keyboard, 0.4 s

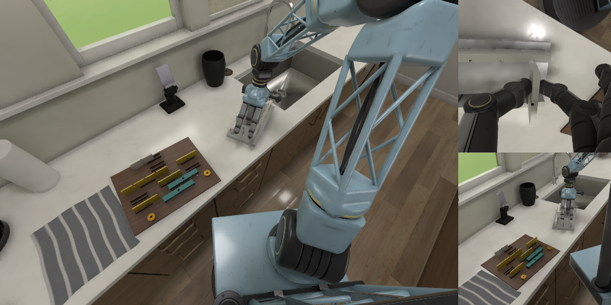R 103 638 604, -8 98 -15, -41 -17 -89, 3, tips 0 -14 175, 30 95 176, 0 12 177, -30 99 175. Camera 1677, 0 83 55, 100 0 0

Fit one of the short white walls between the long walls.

> d1 f6 w1 x3
